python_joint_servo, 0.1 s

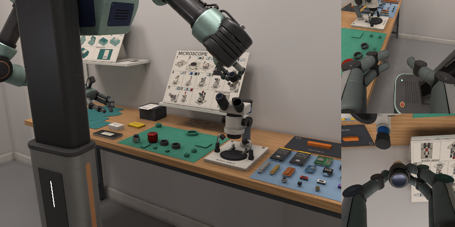R joints -23 52 132 15 -61 -44, 475 -360 321, 70 -9 -70, 13 99 -1, 26, tips 0 -22 145, 12 21 146, -12 20 147. L joints -36 17 115 77 -79 -8, 225 94 204, -1 -88 -47, -100 1 0, 30, tips 0 24 145, 12 -23 146, -12 -23 146. Torso joints 908. Base. Camera -760 -765 532, 84 48 -27, 49 -87 -3
right.servo_j([-0.408, 0.903, 2.312, 0.259, -1.063, -0.763])
right.gripper.move(0.026)
right.move_thumb(0.000, -0.022, 0.145)
right.move_index(0.012, 0.021, 0.146)
right.move_middle(-0.012, 0.020, 0.147)
left.servo_j([-0.623, 0.291, 2.004, 1.350, -1.370, -0.133])
left.gripper.move(0.030)
left.move_thumb(0.000, 0.024, 0.145)
left.move_index(0.012, -0.023, 0.146)
left.move_middle(-0.012, -0.023, 0.146)
torso.move(0.908)
base.move(0.000, 0.000, 0.000)

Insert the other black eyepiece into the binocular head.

right.servo_j([-0.419, 0.917, 2.317, 0.255, -1.057, -0.745])
right.gripper.move(0.011)
right.move_thumb(0.000, -0.006, 0.139)
right.move_index(0.012, 0.010, 0.142)
right.move_middle(-0.012, 0.007, 0.142)
left.servo_j([-0.631, 0.291, 2.009, 1.350, -1.366, -0.136])
left.move_index(0.012, -0.023, 0.147)
left.move_middle(-0.012, -0.023, 0.147)
base.move(-0.046, -0.011, 0.000)
